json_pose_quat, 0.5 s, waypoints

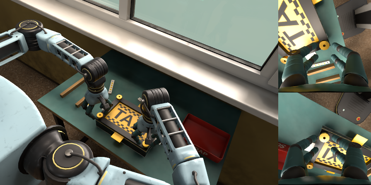R 364 -282 82, 0 -1 -100, -43 90 0, 35, tips 19 -26 131, 19 25 131, -19 25 131, -19 -25 131. L 352 -52 82, -1 0 -100, -92 40 1, 35, tips 18 26 131, 19 -26 131, -19 -25 131, -19 26 131. Base. Camera -11 -420 731, 62 32 -72, 55 -83 10
{"right": {"position": [0.364, -0.282, 0.082], "rotation": [0.002, 0.223, -0.975, 0.002], "gripper": 0.035, "thumb": [0.019, -0.026, 0.131], "index": [0.019, 0.025, 0.131], "middle": [-0.019, 0.025, 0.131], "ring": [-0.019, -0.025, 0.131]}, "left": {"position": [0.352, -0.052, 0.082], "rotation": [0.003, 0.547, -0.837, -0.001], "gripper": 0.035, "thumb": [0.018, 0.026, 0.131], "index": [0.019, -0.026, 0.131], "middle": [-0.019, -0.025, 0.131], "ring": [-0.019, 0.026, 0.131]}, "base": [0.000, 0.000, 0.000]}

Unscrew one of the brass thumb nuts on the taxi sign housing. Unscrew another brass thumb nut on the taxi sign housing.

{"right": {"position": [0.364, -0.300, 0.080], "rotation": [0.003, -0.261, -0.965, 0.002], "gripper": 0.034, "index": [0.019, 0.026, 0.131]}, "left": {"position": [0.363, -0.066, 0.079], "rotation": [0.002, 0.092, -0.996, 0.000], "gripper": 0.036, "thumb": [0.018, 0.027, 0.131], "middle": [-0.019, -0.026, 0.131], "ring": [-0.019, 0.026, 0.132]}}
